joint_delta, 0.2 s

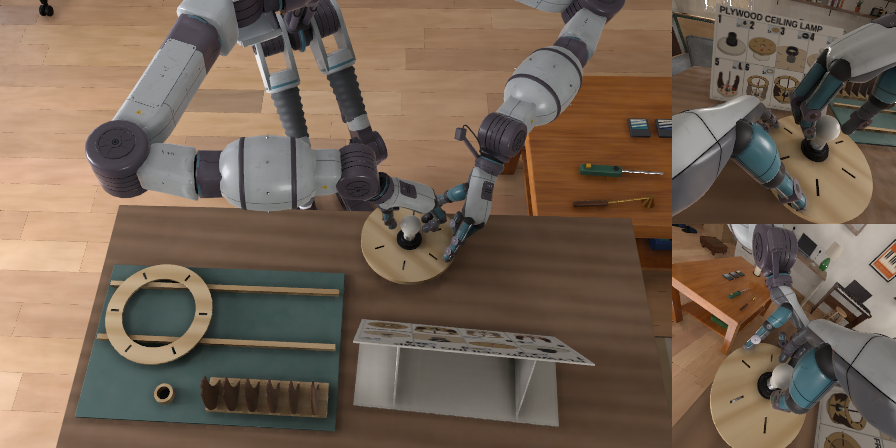R joints 120 50 -96 119 84 -48 4, 636 -43 128, 2 -1 -100, 40 92 -1, 53, tips 21 21 153, 34 94 154, 9 94 154. L joints 93 56 -79 120 57 -36 72, 652 30 69, -14 -63 -77, -98 22 0, 85, tips 22 14 152, 22 -130 152, 8 -54 93. Torso joints 393. Base. Camera 1276 -447 1394, -48 17 -86, 40 91 -4

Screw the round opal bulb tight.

R476486529443668469224501i500500500m500501500 L500499499498503498500497t500499500i499507502m500500500 B500500500
